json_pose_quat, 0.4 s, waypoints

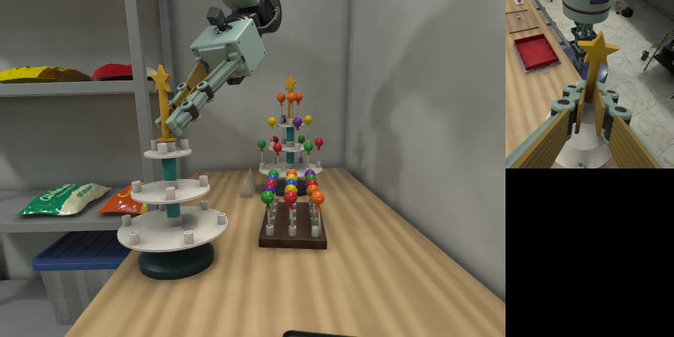R 684 -403 255, -64 45 -63, 57 82 0, 12. Base. Camera 125 -542 296, 97 1 -23, 0 -100 -3
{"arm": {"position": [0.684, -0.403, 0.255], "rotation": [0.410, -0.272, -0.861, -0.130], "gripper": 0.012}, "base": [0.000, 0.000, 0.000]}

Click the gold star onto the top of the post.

{"arm": {"position": [0.684, -0.403, 0.256], "rotation": [0.414, -0.272, -0.859, -0.129], "gripper": 0.032}}
